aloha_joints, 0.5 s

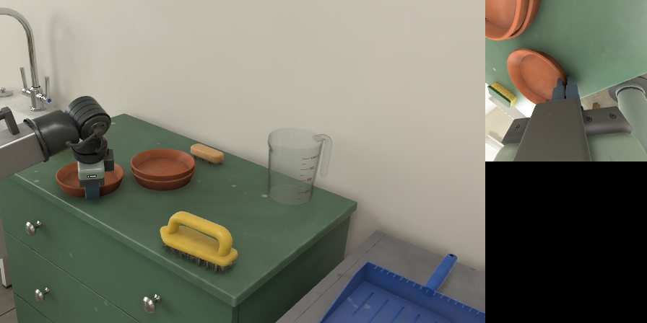R joints -32 103 121 161 22 -93 26, 679 494 20, -7 39 -92, 16 -90 -40, 7. Camera 847 -559 591, 13 89 -43, 99 -12 6
[-0.565, 1.789, 0.121, 0.161, 0.379, -1.622, 0.446, 0.08]

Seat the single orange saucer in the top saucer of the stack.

[-0.596, 1.815, 0.129, 0.168, 0.271, -1.685, 0.475, 0.00]
